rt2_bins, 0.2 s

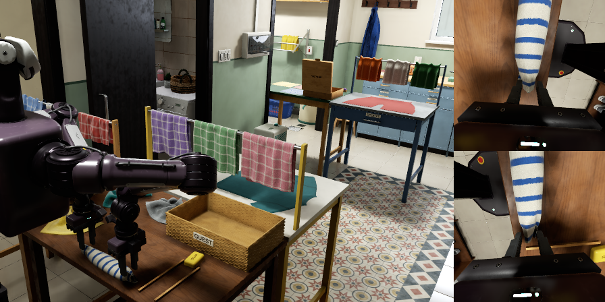R 261 -179 51, 0 0 -100, 100 0 0, 32. L 262 40 51, 0 0 -100, -100 -1 0, 30. Base. Camera -409 -1050 839, 75 56 -34, 61 -79 3

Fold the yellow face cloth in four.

0 138 130 137 129 128 137 181 130 133 137 128 128 133 186 128 128 128
